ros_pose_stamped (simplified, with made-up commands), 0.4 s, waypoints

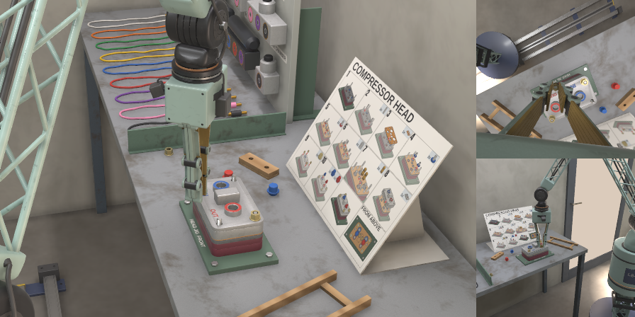R 140 -639 129, 1 0 -100, 27 -96 0, 16. Base. Camera -591 392 930, 45 -74 -50, -84 -54 3
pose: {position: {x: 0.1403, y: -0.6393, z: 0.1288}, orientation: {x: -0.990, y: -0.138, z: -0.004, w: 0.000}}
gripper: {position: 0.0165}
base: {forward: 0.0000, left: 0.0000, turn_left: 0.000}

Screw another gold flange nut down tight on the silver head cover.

pose: {position: {x: 0.1039, y: -0.6299, z: 0.1362}, orientation: {x: -0.899, y: -0.438, z: -0.002, w: 0.001}}
gripper: {position: 0.0138}
base: {forward: -0.0001, left: 0.0000, turn_left: 0.000}
